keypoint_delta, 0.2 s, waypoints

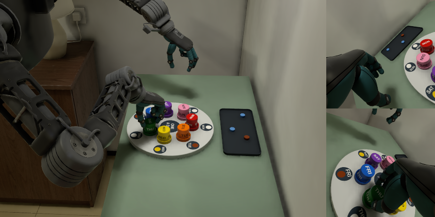R -51 737 988, 0 100 -1, 80 1 59, 34, tips 15 18 124, 24 68 125, 5 67 125, -10 43 56. L 57 655 1213, 1 100 0, -94 1 33, 50, tips 15 -14 124, 24 -80 125, 6 -79 125, -10 -40 66. Base. Camera 799, -1 57 82, 100 1 0

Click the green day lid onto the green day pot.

R499485500491501493510501505t500491500i499511500m500511500r500499502 L500500499495501504503500499t500500500i500500500m500500500r500500499 B500500500
